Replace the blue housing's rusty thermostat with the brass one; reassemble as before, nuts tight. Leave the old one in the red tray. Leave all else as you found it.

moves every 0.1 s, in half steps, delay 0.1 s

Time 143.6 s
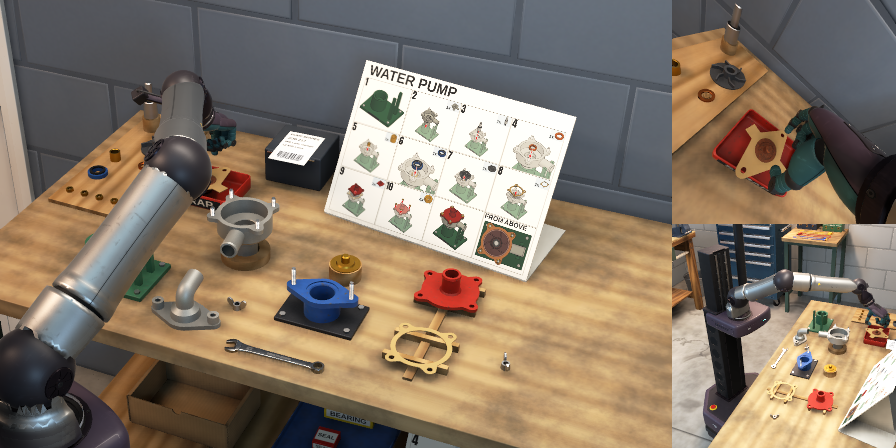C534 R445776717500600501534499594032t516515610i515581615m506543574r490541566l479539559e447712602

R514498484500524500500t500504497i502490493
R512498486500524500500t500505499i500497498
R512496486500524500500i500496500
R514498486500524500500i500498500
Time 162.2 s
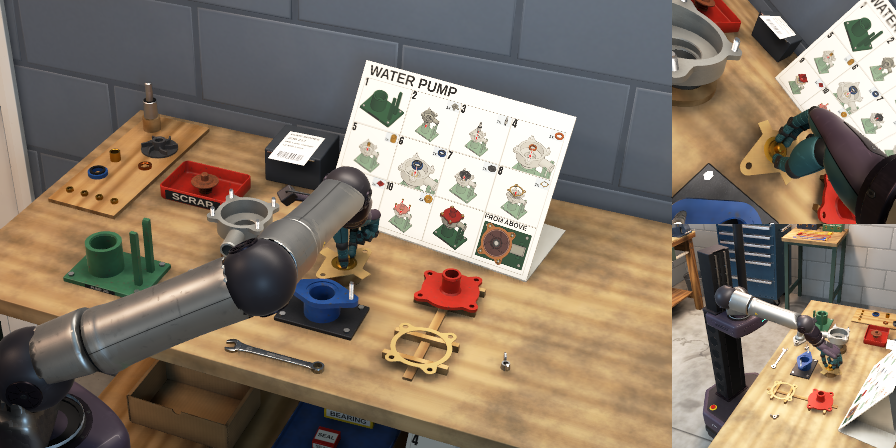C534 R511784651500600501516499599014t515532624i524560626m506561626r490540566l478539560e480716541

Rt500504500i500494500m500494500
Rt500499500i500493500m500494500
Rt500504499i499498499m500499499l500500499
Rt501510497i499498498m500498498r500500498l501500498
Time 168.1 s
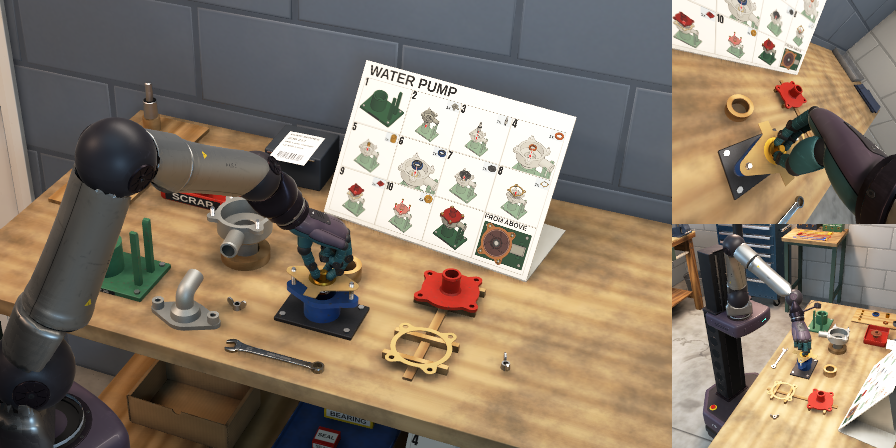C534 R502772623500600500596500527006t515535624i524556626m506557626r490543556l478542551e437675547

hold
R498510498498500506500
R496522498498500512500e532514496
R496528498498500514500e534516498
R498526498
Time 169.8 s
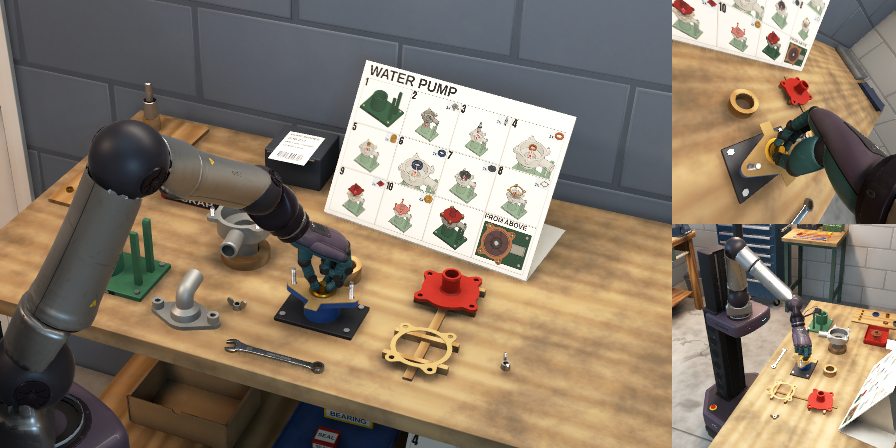C534 R502779624500600500596500527006t515534624i523555626m506555625r490543556l478542551e441677550

R502500488
hold
R502500494
R500500498
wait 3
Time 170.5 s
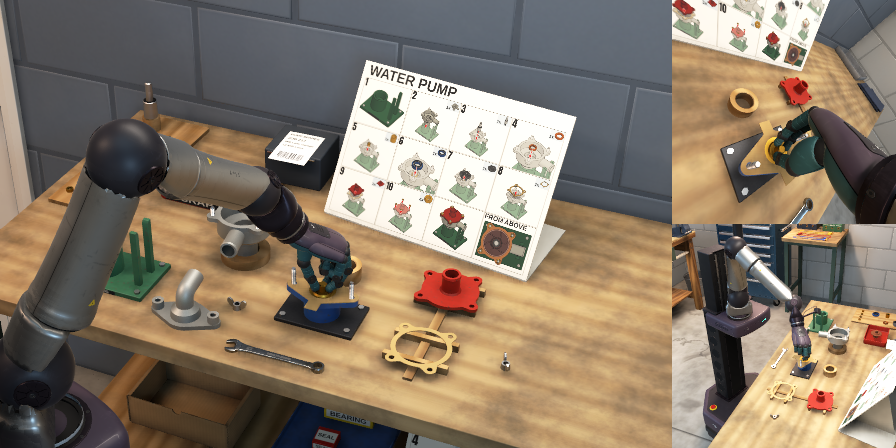C534 R502779624500600500596500527008t515533624i524555626m506556625r490543556l478542551e440677549

Rt500506498i499497499m500498499
Rt501500500i501500500m500499500
Rt500498500i500502500m500502500
R500500498t500496500i500505500m500504500
Rt500490500i500514500m500512500r500499502l500499501
Rt500483499i499524499m500519500r501497503l501498505
Rt500488500m500515500r500499505l500499503
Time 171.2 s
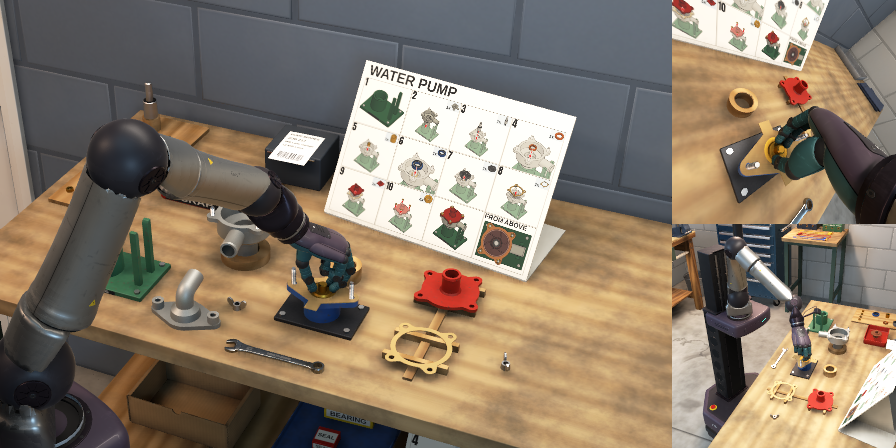C534 R502779623500600500596500527031t515523624i524569625m506568625r490542558l478541553e440677550

Rt500495500i500508500r500499504l501499505
Ri500499500l501499504
Rr500500502
R500492498r500500502l500499502
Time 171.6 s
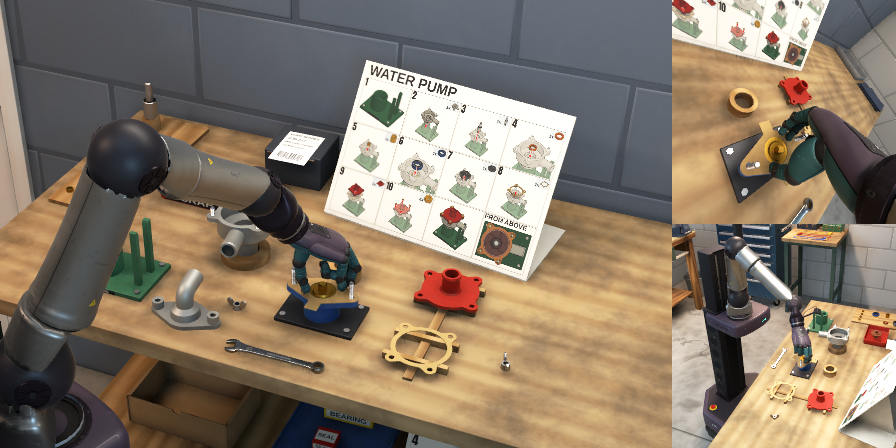C534 R502779623500600500596500527044t515517624i523577625m506576625r490541562l479539558e440677550

R500482498r500500502
R500464498r500500502l500500501
R498448498r500500502
R498436498r500500502
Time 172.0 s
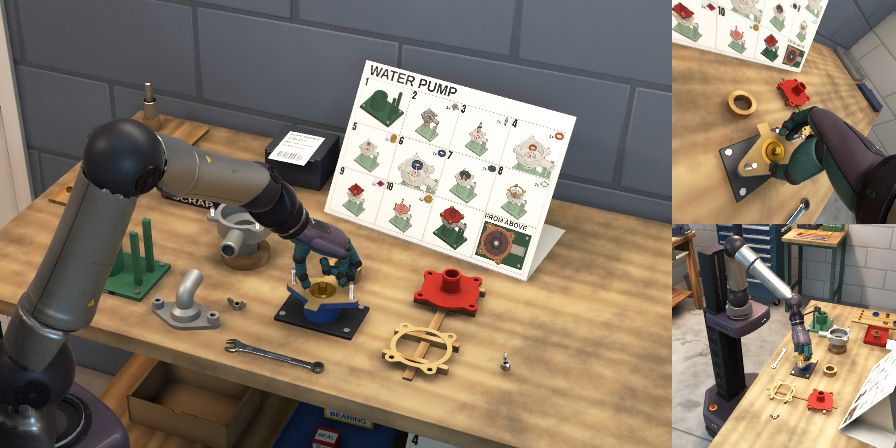C534 R502775623500600500596500527044t515517624i523576625m506576625r490541565l478539559e438676548

R498434498
R500446498e484492482
R500466498
hold
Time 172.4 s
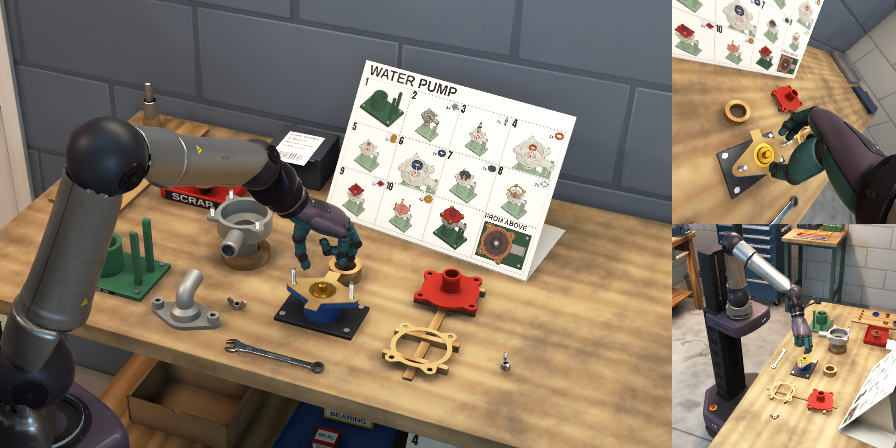C534 R502766623500600500596500527044t515517624i523576625m506576625r490541566l478539559e435674545

hold
hold
hold
R478498498500508500500
R454498496500514500500
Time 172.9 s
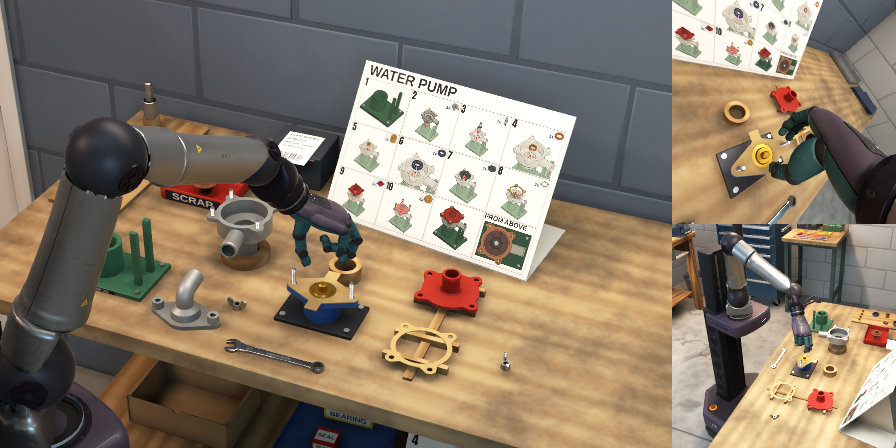C534 R501765623500600500597500526044t515517624i523576625m506576625r490541566l478539559e434674545

R426498496500524500500
R408498494500528500500
R398498495500534500500
R394500493500534500500
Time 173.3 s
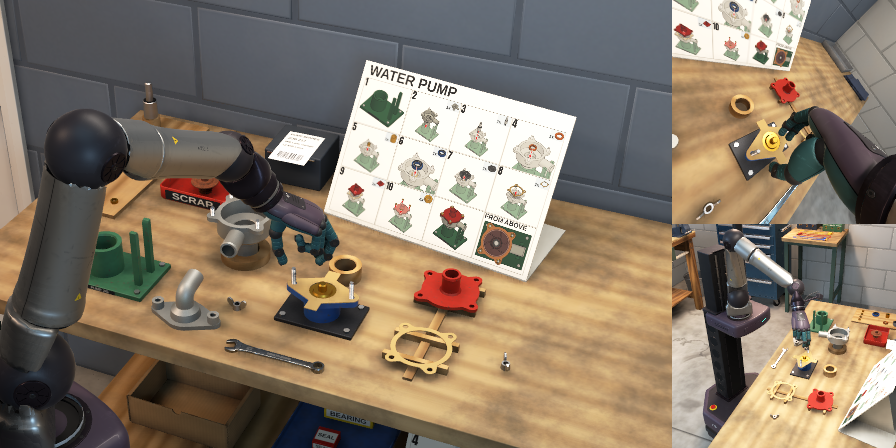C534 R488765623500600500599500512044t515517624i523576625m506576625r490541566l478539559e426671547

R392500493500536500500
R392500493500534500500
R392498493500534500500
R392498493500534500500
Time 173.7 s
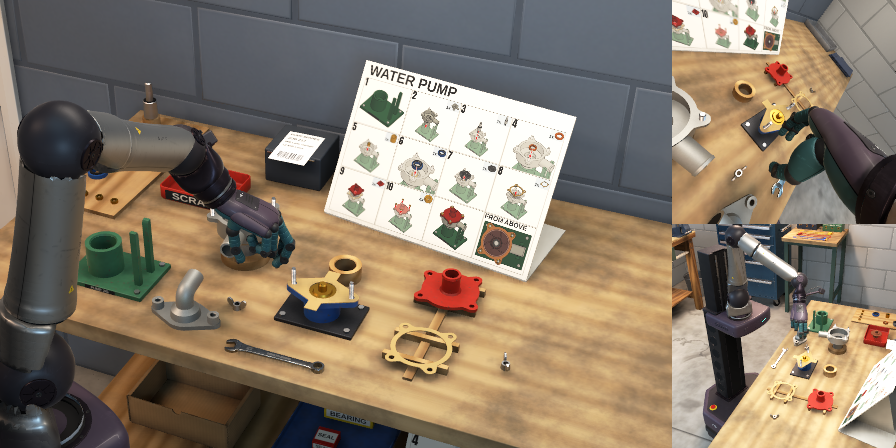C534 R471765622500600501600500492044t515517624i523576625m506576625r490541566l478539559e419670548

R394498493498536500500
R394502493498536500500
R398506493498534502500e508504520
R404512494500530502500e514506524
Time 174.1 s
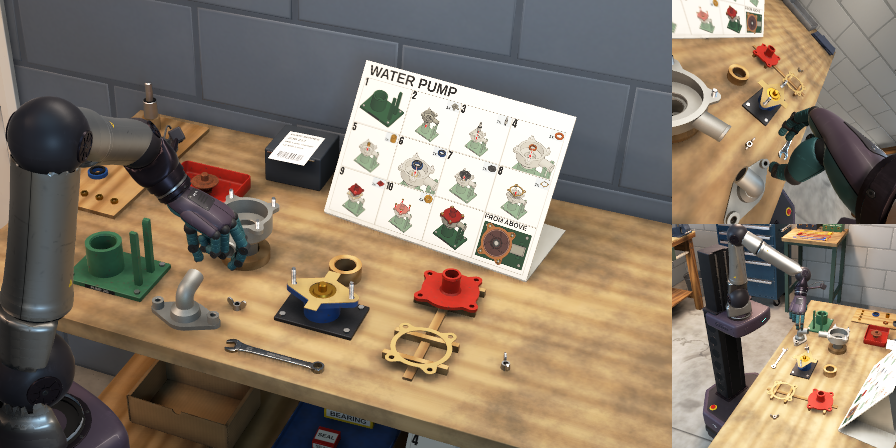C534 R454765622501600500596499473044t515517624i523576625m506576625r490541566l478539559e418670550

R430524494500522502500
R456532496500514500500
R480528496
hold
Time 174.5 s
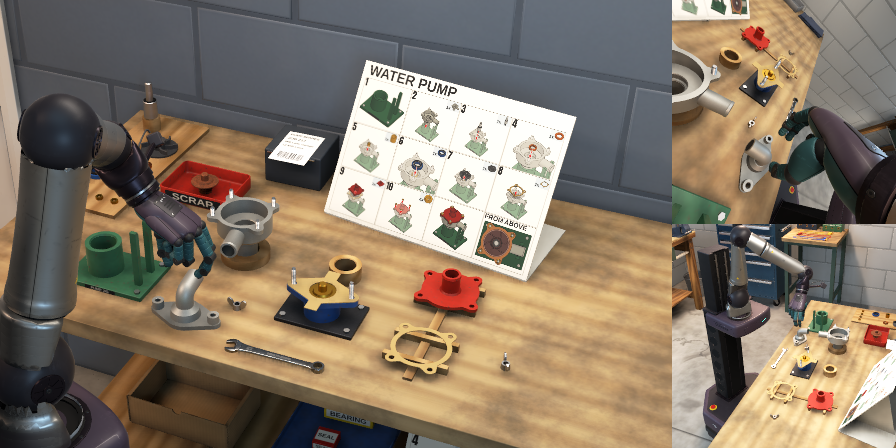C534 R444770621501600500593499463044t515517624i523576625m506576625r490541566l478539559e421671554

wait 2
R500500498
hold
R500512498
R498534498500500502500
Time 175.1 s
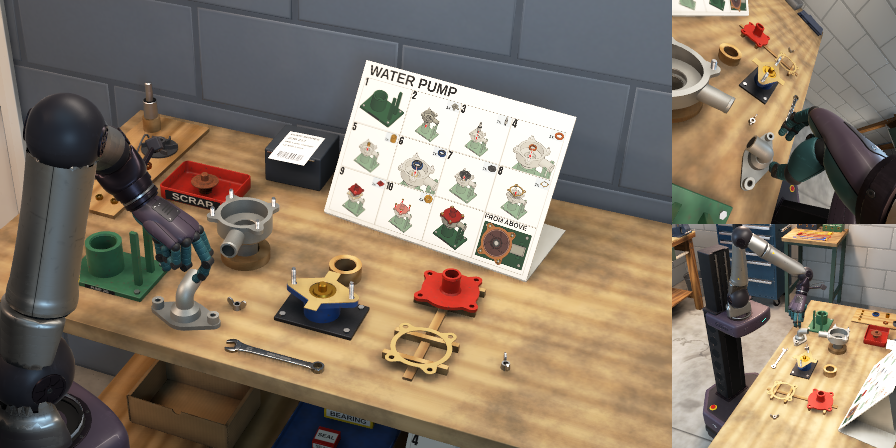C534 R444771621501600500593499463044t515517624i523576625m506576625r490541566l478539559e421671555

R498556498
R500572498
R500570498
R500560496
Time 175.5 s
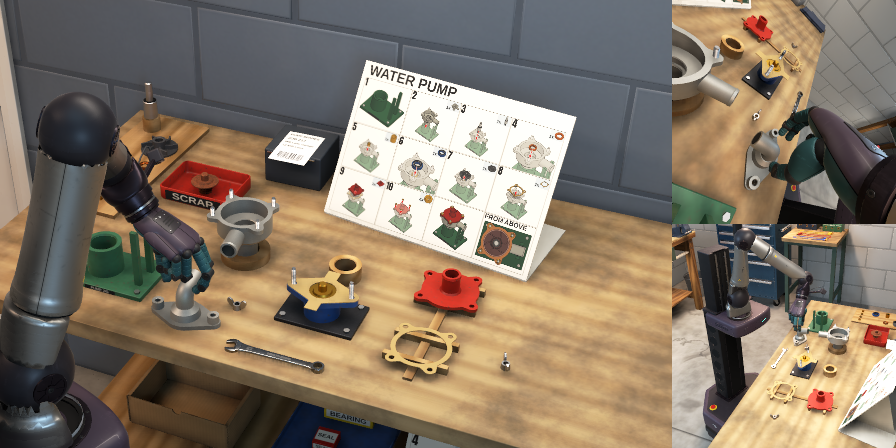C534 R444779621500600500593500463044t515517624i523576625m506576625r490541566l478539559e427674561

R498540498
R500522496
hold
hold
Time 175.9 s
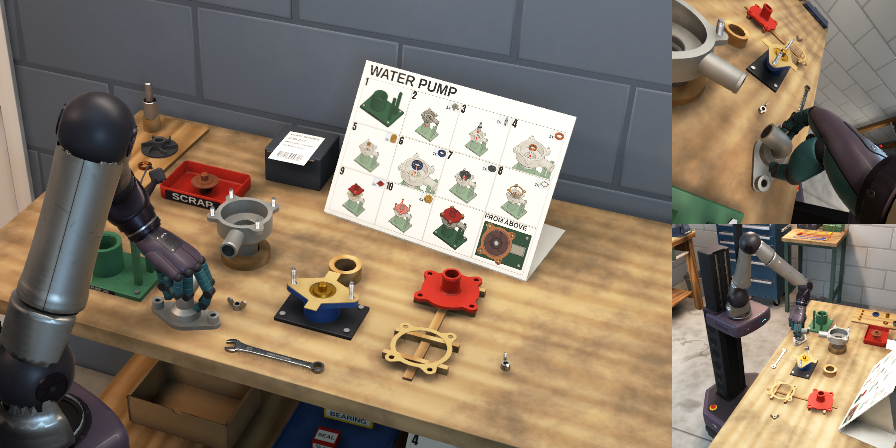C534 R444786621500600500593500463044t515517624i523576625m506576625r490541566l478539559e429675565

hold
hold
R500498498t500505500i500496501m500495500
hold
Rt500505500i501496500m500495500
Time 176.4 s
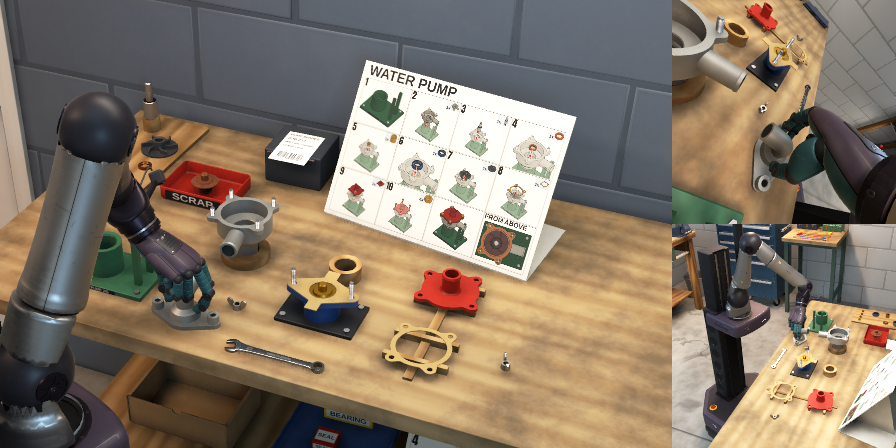C534 R444786621500600500593500463037t515521624i523574626m506572625r490541566l478539559e429675565

Rt500504500i500494500m500495500
Rt500504500i500494500m500495500
Rt499504500i500495500m500495500
Rt499504500i500494500m500495500
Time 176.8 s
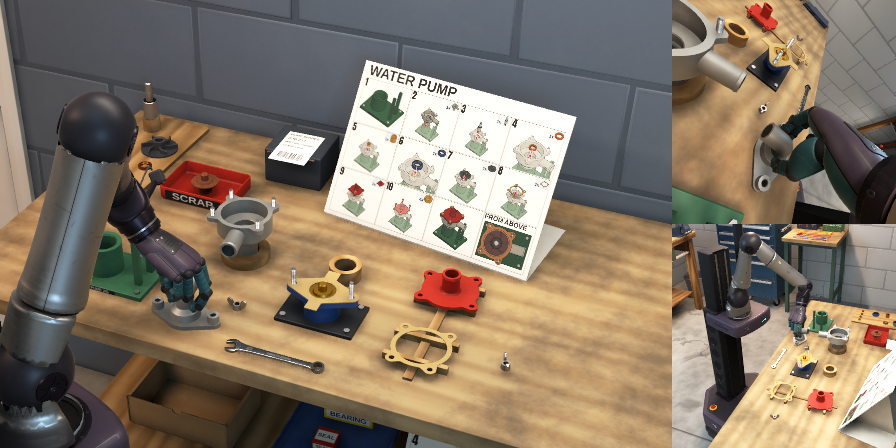C534 R444786621500600500593500463027t515525625i524567626m506567625r490541566l478539559e429675565

Rt499500500i500494500m500501500
Rt500504499i500498499m500498499
Rt501513497i499496498m500495498r500500498l501500498
Rt502518495i499494497m500493497r500500497
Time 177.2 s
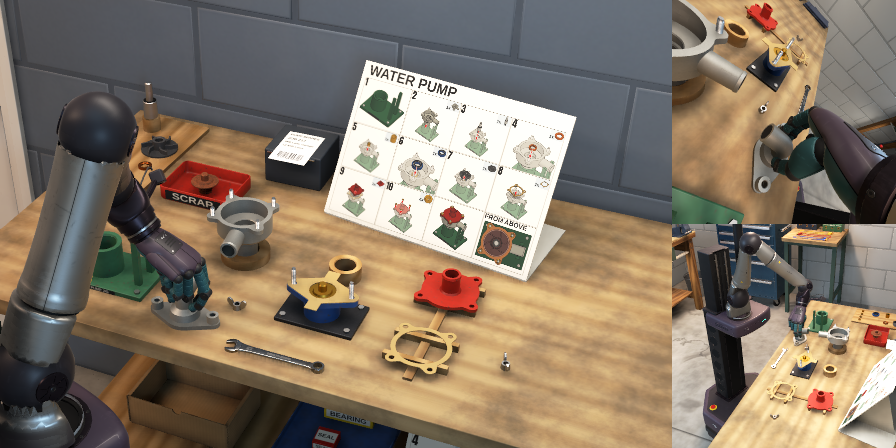C534 R444786621500600500593500463025t515526624i524565625m506566625r490541565l479539559e429675565

Rt501514497i499495499m500494498r500500497l501501497
R500494498t501515496i499494498m500492497r500500497e504500496
R500484498r500500497l501500498e500496488
R502468498r500500497l500500498
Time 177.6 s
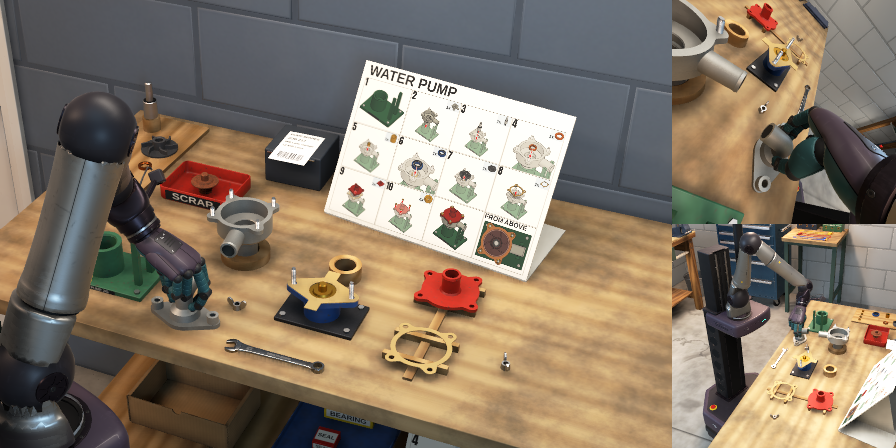C534 R444786621500600500593500463023t515527624i524565625m506566625r490541561l479540556e429675564

R502450498t502514496i499493498r500500497l500500498
R500428496
R500406498t502515496r500501497l500501498
R514394498t502517495i499491498m500491497l500501498
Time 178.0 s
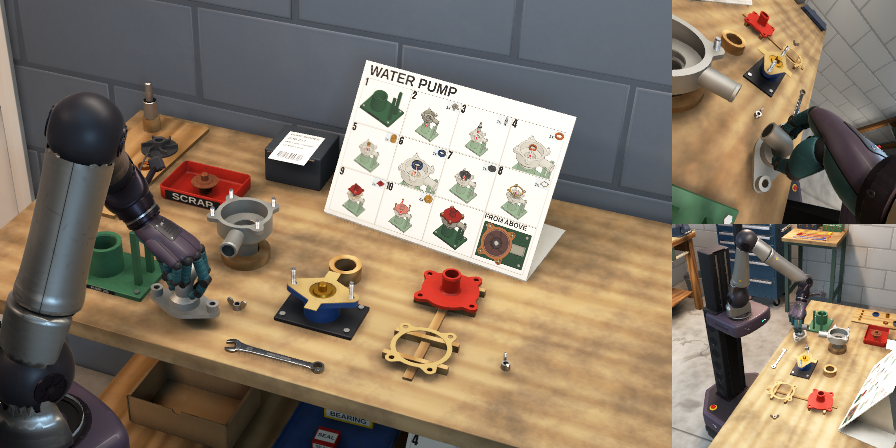C534 R444776621500600500593500463023t515528624i524565625m506566625r490541558l479540553e424672558

R540390500t502519494m500490496l500501498
R574408502t502520494i498490497r499501499
R606436501l500501499
R628464503r500501499e530506496
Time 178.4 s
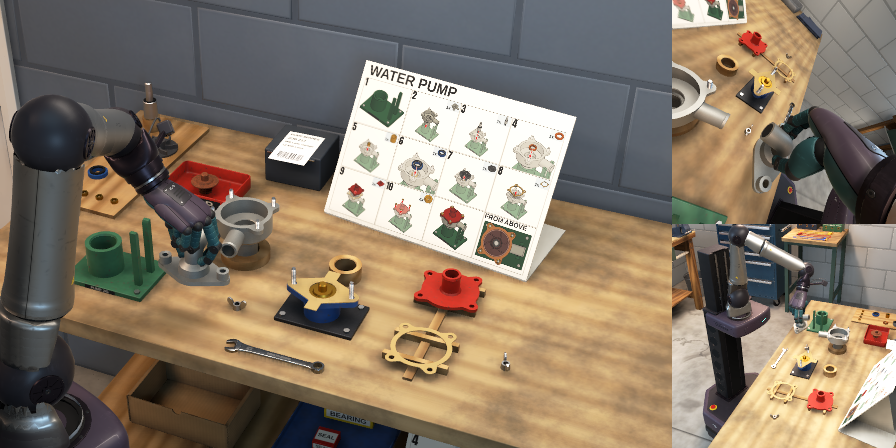C534 R453761622499600500593500463023t515528624i524565625m507566625r490542556l478541551e418670551

R640484503
R644494503
R644498503
R640498503502500498500
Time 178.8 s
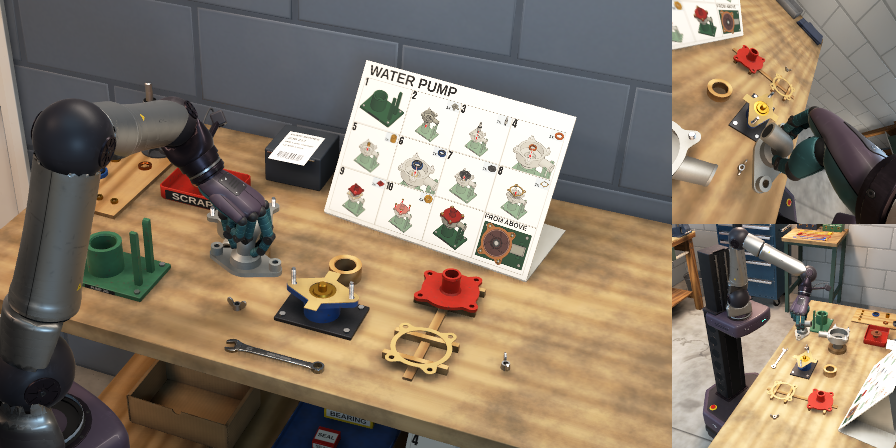C534 R476759623499600500593501463023t515528624i524565625m506566625r490542556l478542551e427672552

R632498503
R618502501
R598506501e556526514
R572514500
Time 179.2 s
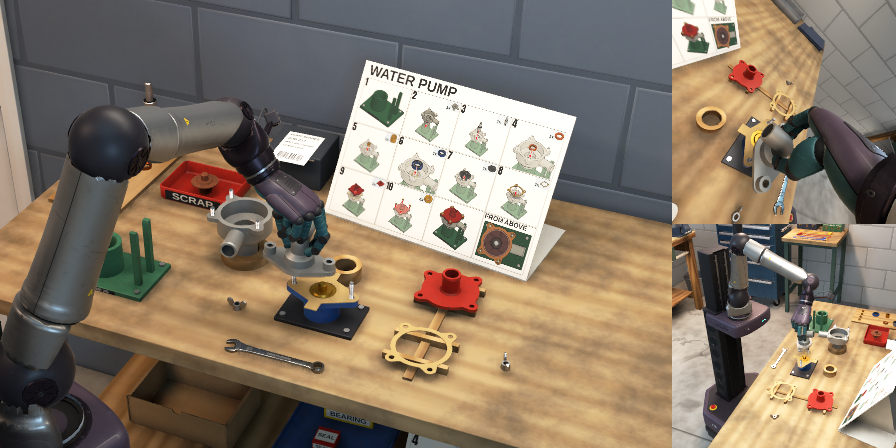C534 R496760623499600500593501463023t515528624i524565625m506566625r490542556l478542551e436676555

R542518500
R520518500
hold
hold
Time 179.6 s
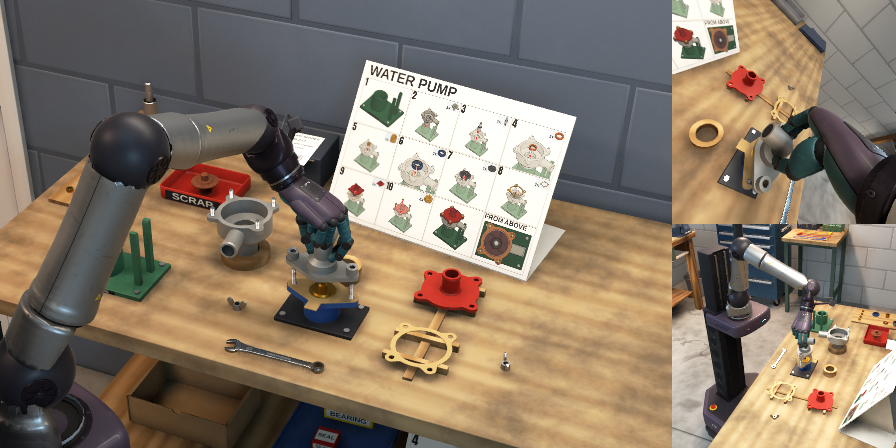C534 R501762624500600500593500463023t515528624i524565625m506566625r490542556l478542551e440678556

R498500498
hold
hold
R498500498498502496500
R498504500494504492500
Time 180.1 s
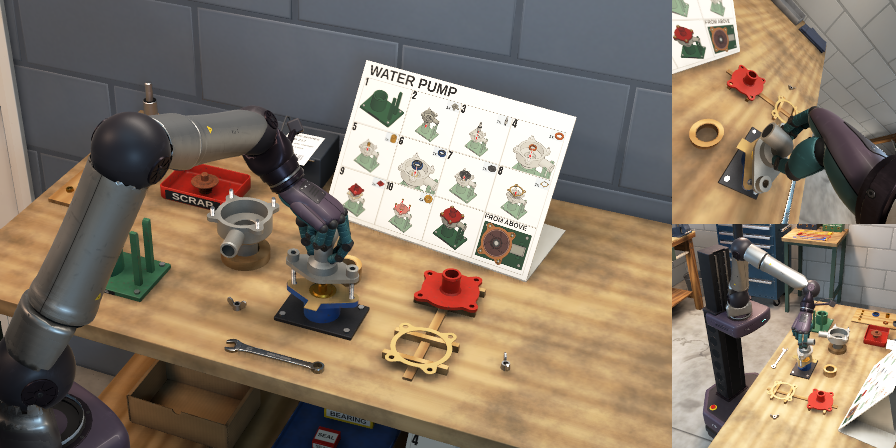C534 R501763624500600500593500463023t515528624i524565625m506566625r490542556l478542551e440678556

R498506500
R498508500
R498508498
R498508496
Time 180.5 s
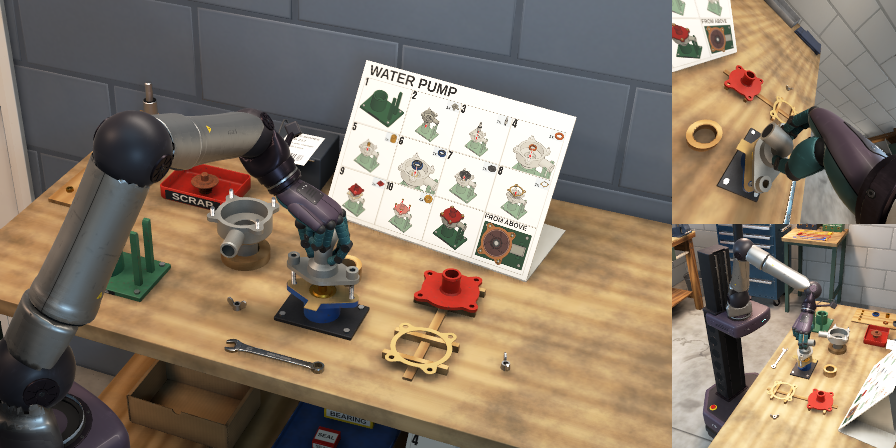C534 R501764624503600497592496461023t515528624i524565625m506566625r490542556l478542551e441679558

R500510498
R500512498
R500516498
R498518498
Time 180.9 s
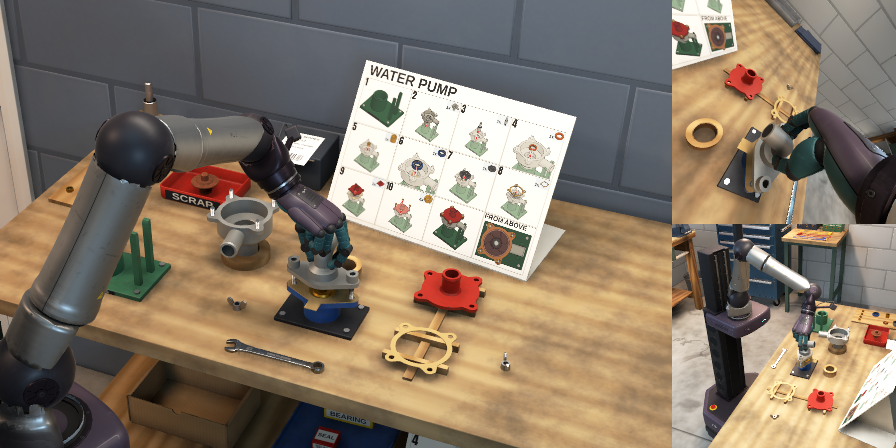C534 R501767624503600497592496461023t515528624i524565625m506566625r490542556l478542551e441679559

R498522498
R498522498
R500520498
R500516498
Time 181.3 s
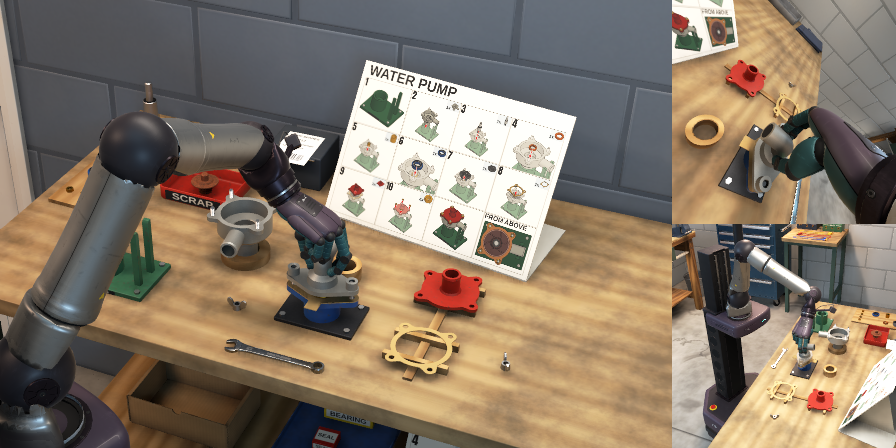C534 R501770624503600497592496461023t515528624i524565625m506566625r490542556l478542551e442680560

R500512498
R500508498
R500506498
hold
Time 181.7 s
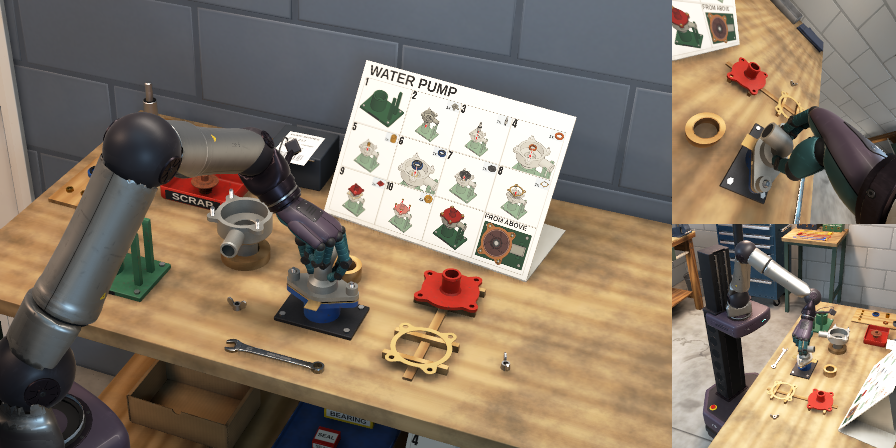C534 R501772624503600497592496461023t515528624i524565625m506566625r490542556l478542551e443680561

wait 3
R498500498t501510497i499495498m500495498
Rt501500500i500499500m500499500
Rt500497500i500503500m500503500
Rt500495500i500505500m500505500
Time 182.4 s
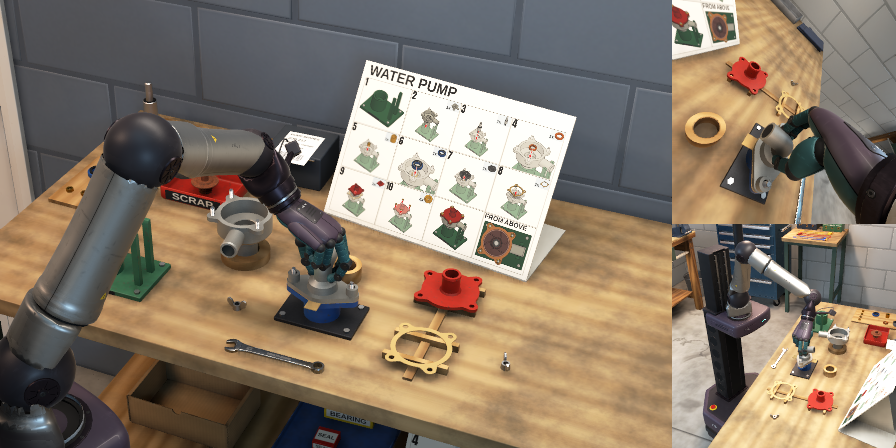C534 R501773624503600497592496461023t516527624i524565625m507566625r490542556l478542551e443681561

Rm500504500
Rt500498500i500503500m500501500r500499501l500500501
R500494498r500499504l500498504
R500484498m500500501r500499503l500499503
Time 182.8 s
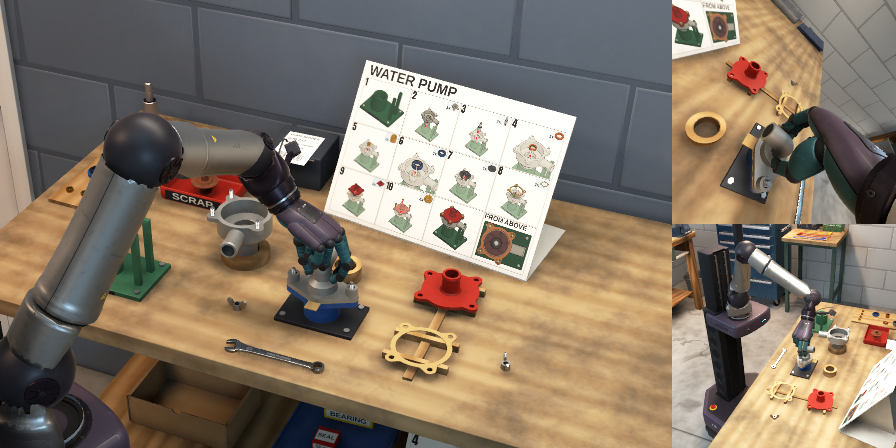C534 R501773624503600497592496461031t515524624i524570625m507570625r490542556l478542551e443681561

R500472498r500499506l500498505
R500460498l500500503e494494488
R500452498r500500504l500500503
R500446498r500500502
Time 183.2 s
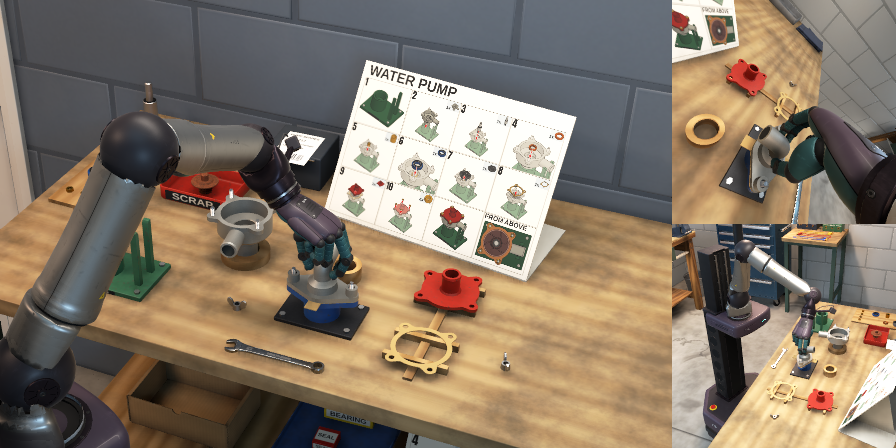C534 R501769624503600497592496461032t515523624i524570625m507570626r490540563l478540557e442679559

R494446498500496500500r500500502l500500501
R484446498500486502500r500500502
R468454500500466502500l501499502
R448466502500444502500
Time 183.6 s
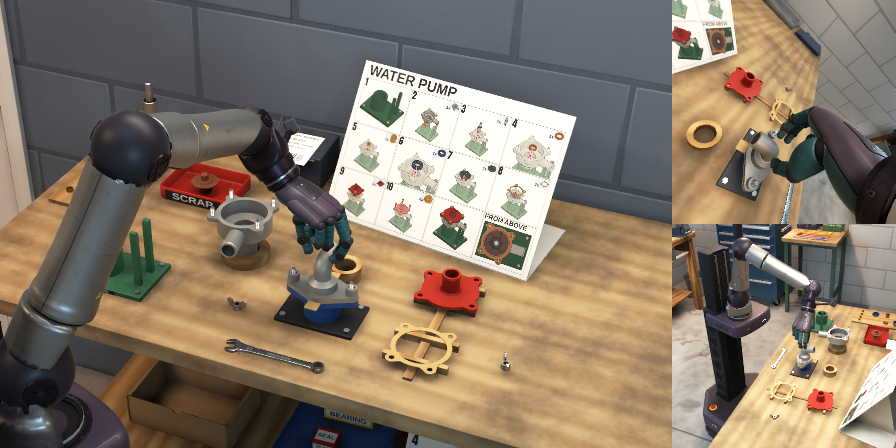C534 R500760624503600498594496465032t515523624i524570625m507570626r490541565l478540558e437677556

R430480504502422502500
R416490506502406502500
R410496506502398502500
R410498506502398502500e404474444
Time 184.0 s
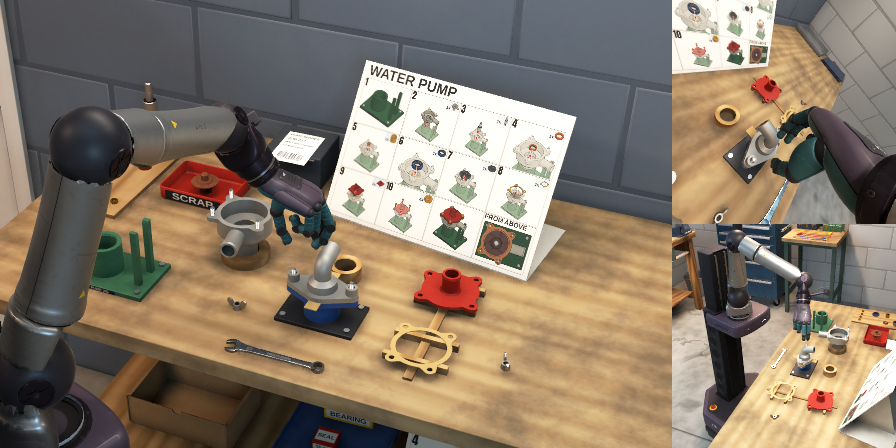C534 R489757625502600499600498507032t515523624i524570625m507570626r490541566l479539560e423671546

R414500506500402502500
R420502504500410502500
R426506504500416502500
R434526506502424502500
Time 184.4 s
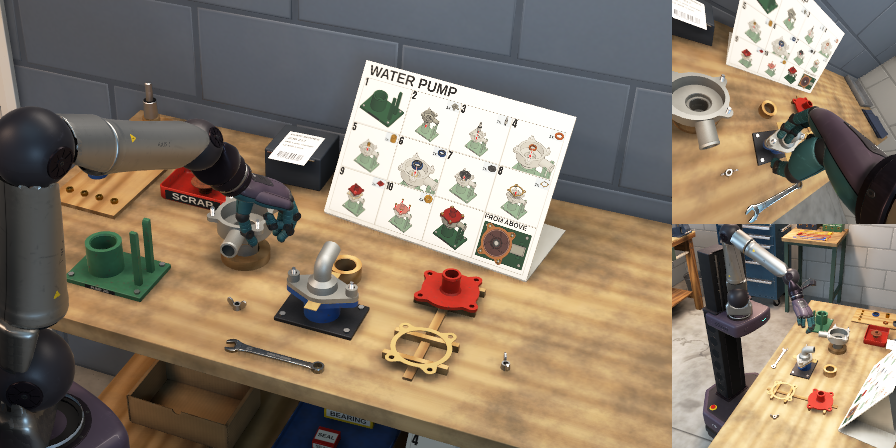C534 R475757626501600499582500557032t515523624i524570625m507570626r490541566l479539560e410668540

R444564506502432502500e536506484
R458598504502446502500
R474614502500466502500
R486606500
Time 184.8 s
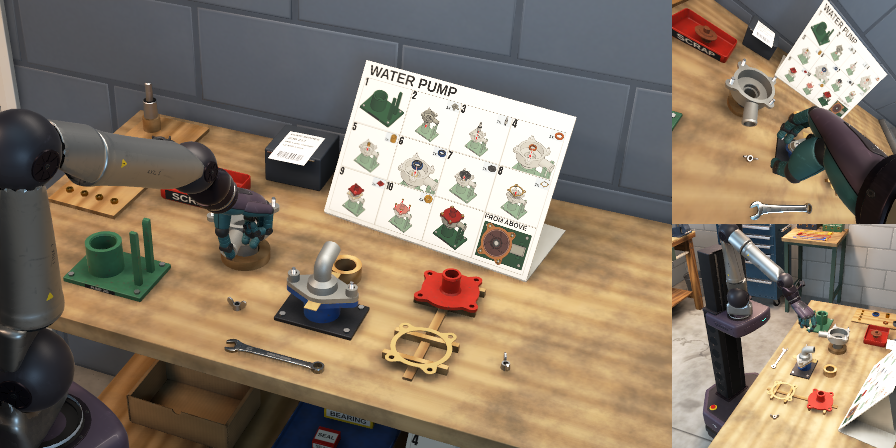C534 R466768627500600500556500583032t515523624i524570625m507570626r490541566l479539560e418669538

R490590500
R494566498
R498538498
hold
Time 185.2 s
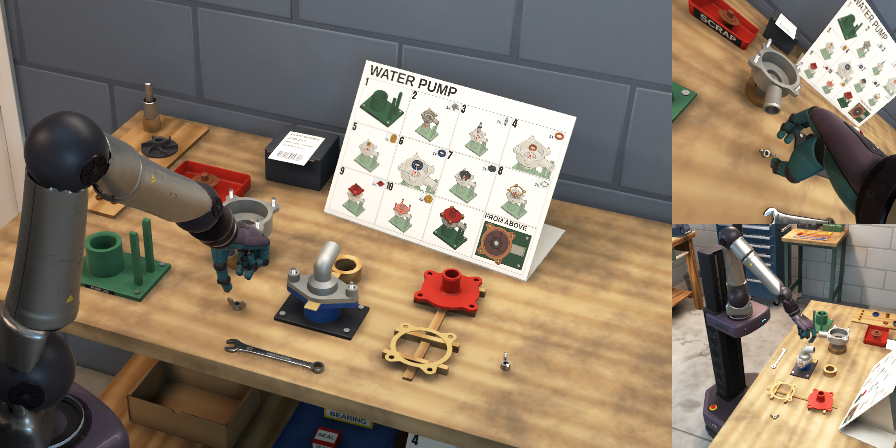C534 R465782628500600500552501585032t515523624i524570625m507570626r490541566l479539560e425671544

R500504498
hold
hold
R500512498502494500500
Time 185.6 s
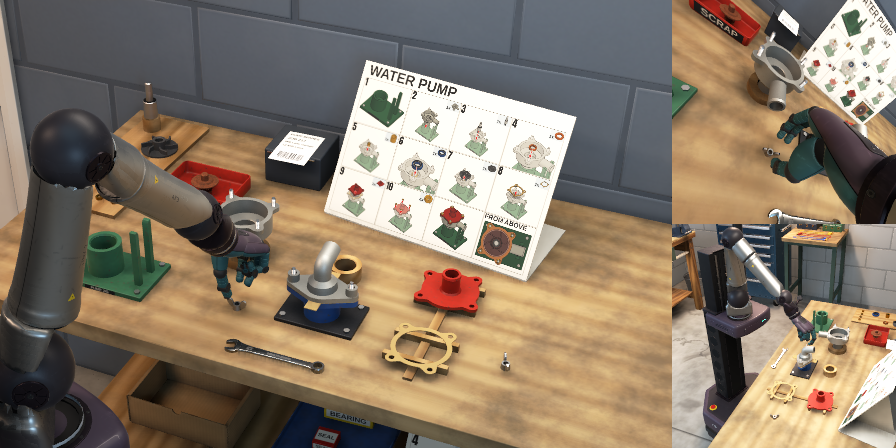C534 R465783628500600500552500585032t515523624i524570625m507570626r490541566l479539560e425671545

R500528498502488500500
R500540498500482500500
R502544498500482500500
R500538498500484500500
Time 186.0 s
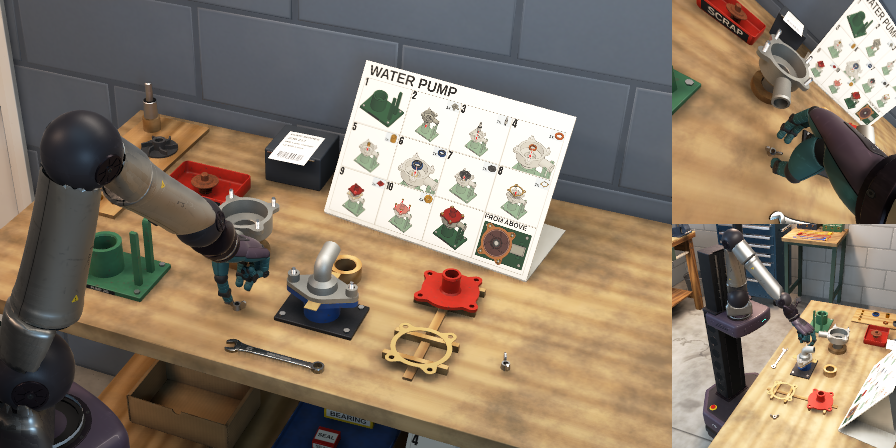C534 R465788628500600500547500588032t515523624i524570625m507570626r490541566l479539560e431673546

R500530498500488500500
R498518498
R498508498500496500500
hold
